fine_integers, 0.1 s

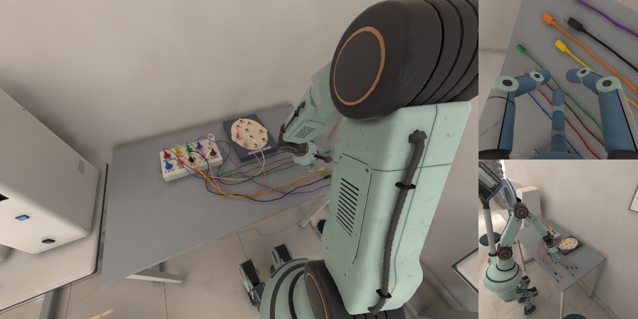R 329 -263 70, 0 -64 -77, -1 77 -64, 24, tips 0 -20 147, 18 10 147, -17 10 147. Base. Head -22 52. Camera 45 182 629, 57 -23 -79, -37 -93 0
32918,-26277,7008,185,-29537,10615,2433,0,-2019,14674,1761,1032,14670,-1717,1002,14666,0,0,0,-3823,9083

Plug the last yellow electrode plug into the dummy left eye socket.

31731,-27158,6180,154,-29214,11616,2449,0,-1950,14715,1766,1042,14666,-1775,982,14713,-1,15,-1,-3818,9083
